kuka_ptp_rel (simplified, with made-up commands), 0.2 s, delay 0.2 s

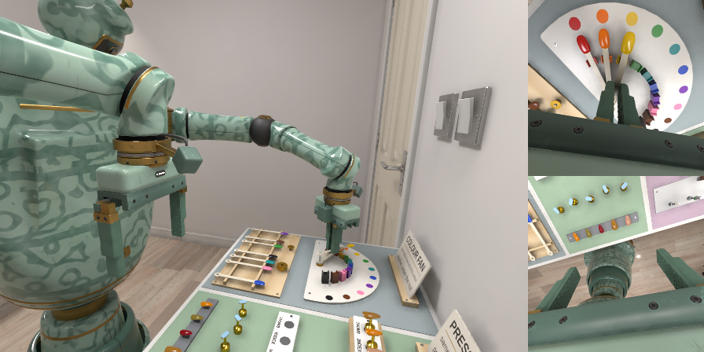R joints 123 40 -103 126 136 -98 113, 386 -141 180, 0 0 -100, 0 -100 0, 110. L joints 99 29 -103 66 122 -92 110, 612 225 41, 0 0 -100, 72 -69 0, 7. Torso joints 273. Base. Camera 653 -420 366, -32 92 -23, 94 34 2

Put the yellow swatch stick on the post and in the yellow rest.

L: PTP_REL {A1 -0.81, A2 -0.15, A3 -0.01, A4 -0.27, A5 -0.76, A6 0.82, A7 -0.35}
L: GRIP(6.1)
